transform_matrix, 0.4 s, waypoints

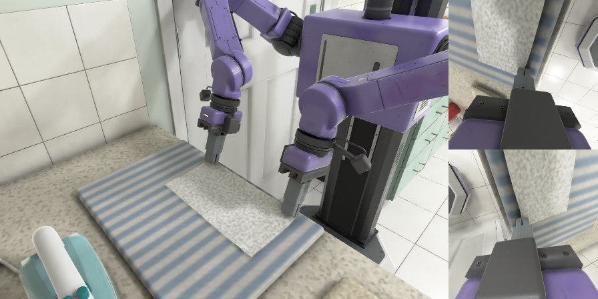R 513 -124 42, 34 0 -94, 94 0 34, 2. L 514 114 42, 34 0 -94, -94 -1 -34, 2. Camera 886 349 459, -55 -63 -55, -74 67 -3
right matrix: -0.004 0.941 0.339 0.513 1.000 0.005 -0.001 -0.124 -0.002 0.339 -0.941 0.042; gripper: 0.002
left matrix: 0.010 -0.942 0.337 0.514 -1.000 -0.011 -0.002 0.114 0.006 -0.337 -0.942 0.042; gripper: 0.002

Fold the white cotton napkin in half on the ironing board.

right matrix: -0.004 0.940 0.340 0.511 1.000 0.005 -0.001 -0.124 -0.003 0.340 -0.940 0.042; gripper: 0.022
left matrix: 0.008 -0.942 0.336 0.511 -1.000 -0.010 -0.003 0.113 0.006 -0.336 -0.942 0.041; gripper: 0.022
